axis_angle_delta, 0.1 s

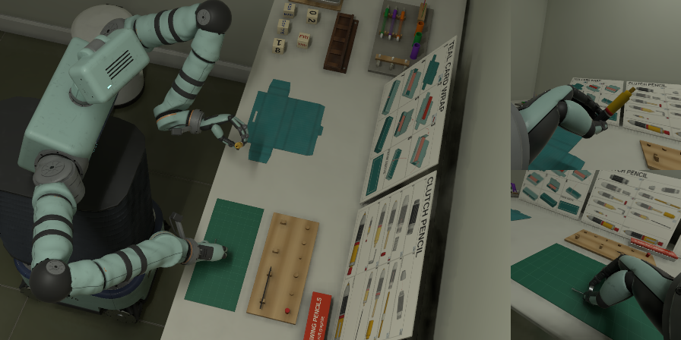R 524 -214 15, -1 51 -86, 100 1 0, 4, tips 13 26 104, 14 49 105, 5 37 58. L 518 38 135, 80 -47 -38, -60 -63 -49, 10, tips 12 -28 104, 17 -50 105, 3 -51 104. Base. Camera 791 -1051 1777, -11 52 -84, 97 24 2

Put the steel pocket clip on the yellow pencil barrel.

right position: 0.0 0.0 0.2; gripper: 0.0; thumb: 0.1 0.9 -0.2; index: 0.1 -0.8 -0.3; middle: 0.0 0.0 -0.2
left position: 0.0 -0.2 -0.1; gripper: 0.0; thumb: 0.3 -2.2 -0.9; index: 0.0 1.5 -0.6; middle: 0.1 0.8 -0.4
base: 0.0 0.0 0.0
